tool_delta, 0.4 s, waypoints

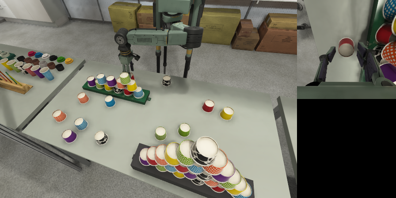R -165 623 725, 0 100 0, -34 0 -94, 62. Base. Camera 1517, -5 78 62, 100 7 0

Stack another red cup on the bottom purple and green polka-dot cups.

R499499533
